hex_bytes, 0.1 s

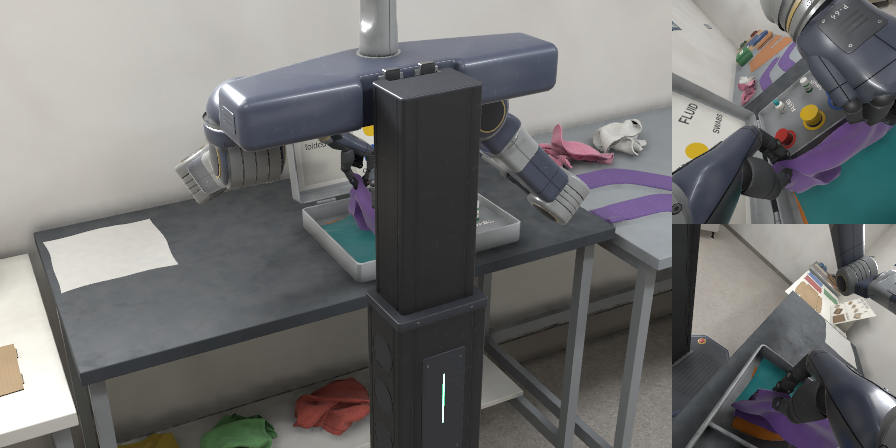R 87 818 1654, -1 100 0, -91 0 -42, 0, tips 16 37 125, 24 48 125, 8 49 127, -10 43 56, -22 42 51. L 20 809 1800, 0 100 0, -91 0 -41, 0, tips 15 -45 122, 23 -56 125, 6 -58 123, -11 -43 56, -22 -42 51. Base. Camera 924, -2 45 89, 100 3 0

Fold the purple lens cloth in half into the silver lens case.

8007EC8157FD8007F2FF38008008008008008008008008008008008008008008008007FB8177FF8047F4FE9800800800800800800800800800800800800800800800800800800
